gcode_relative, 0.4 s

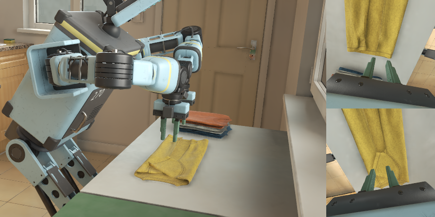R 425 -166 101, -1 0 -100, 100 -2 -1, 30. L 394 110 84, 1 0 -100, -100 3 -1, 30. Base. Camera 735 -1457 524, -25 94 -24, 96 27 6

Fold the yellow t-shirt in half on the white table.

T1 G91 G1 X43.5 Y39.1 Z-0.5 A0.1 B1.5 C0.8 S30.4
T2 G91 G1 X-13.1 Y0.0 Z-1.4 A-0.5 B-2.0 C0.5 S30.0
